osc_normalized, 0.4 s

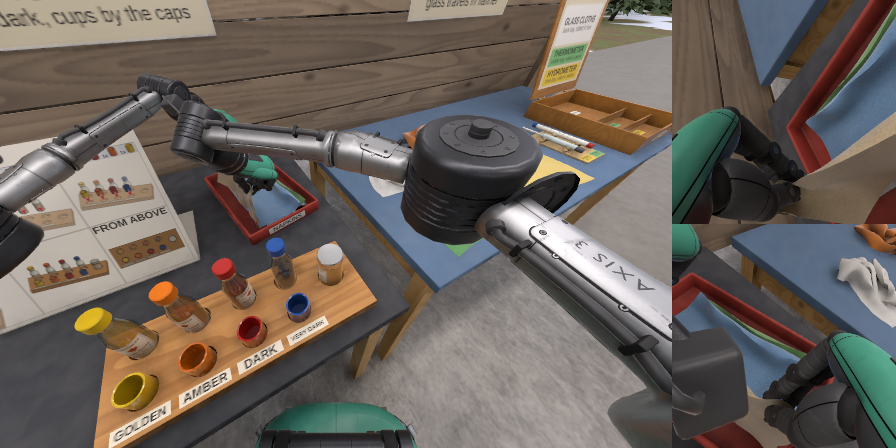R 572 200 122, 16 34 -93, 77 -63 -10, 0, tips 18 39 124, 25 50 126, 7 46 125, -10 43 56, -22 42 51. L 730 305 126, 30 39 -87, -68 73 9, 0, tips 14 -39 125, 24 -47 125, 6 -50 127, -10 -43 56, -22 -42 51. Base. Head 0 38. Camera 153 0 448, 68 0 -73, 0 -100 0

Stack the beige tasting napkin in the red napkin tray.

[0.075, -0.098, -0.117, -0.026, -0.013, 0.046, 1.00, 0.000, 0.000, 0.000, 0.000, 0.000, 0.000, 0.000, 0.000, 0.000, 0.000, 0.000, 0.000, 0.000, 0.000, 0.000, 0.049, -0.064, -0.115, -0.020, -0.014, 0.044, 1.00, 0.000, 0.000, 0.000, 0.000, 0.000, 0.000, 0.000, 0.000, 0.000, 0.000, 0.000, 0.000, 0.000, 0.000, 0.000, 0.000, 0.000, 0.000, 0.000, 0.000]
